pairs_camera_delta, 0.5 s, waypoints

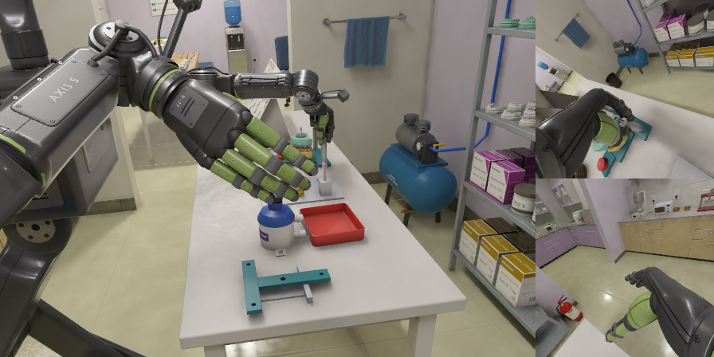R 18 -28 473, 74 45 50, 36 36 -86, 96, tips 15 -12 123, 21 106 124, 4 106 125, -13 107 122, -28 104 102. L 175 -122 1239, 7 88 47, -46 44 -77, 11, tips 10 -32 124, 27 -52 125, 10 -64 125, -9 -39 66, -20 -38 59. Base. Camera 497, -6 -91 -41

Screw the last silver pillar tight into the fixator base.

R: position x=+0 y=+0 z=+0 thumb thumb_x=+0 thumb_y=+0 thumb_z=+0 index index_x=+0 index_y=+0 index_z=+0 ring ring_x=+0 ring_y=+0 ring_z=+0 | L: position x=+0 y=+0 z=+1 rotation rx=+0.0 ry=+0.0 rz=+0.1 grip=+4 thumb thumb_x=+11 thumb_y=+0 thumb_z=+0 index index_x=-3 index_y=-10 index_z=+1 middle middle_x=-10 middle_y=+3 middle_z=+0 ring ring_x=+0 ring_y=+0 ring_z=+0 little little_x=+0 little_y=+0 little_z=+0 | base forward=+0 left=+0 turn_left=+0.0
